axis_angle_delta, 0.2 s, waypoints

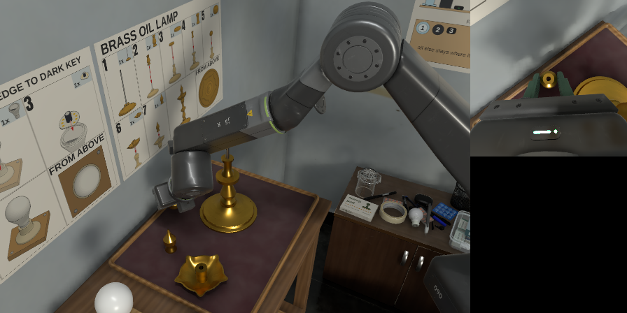R 685 -369 45, 23 -58 -78, -93 -37 0, 35. Camera 615 351 693, -9 -80 -59, -99 11 0

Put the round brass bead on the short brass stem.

position: -0.7 0.1 4.5; rotation: 0.08 0.02 1.00 1.2; gripper: 0.0
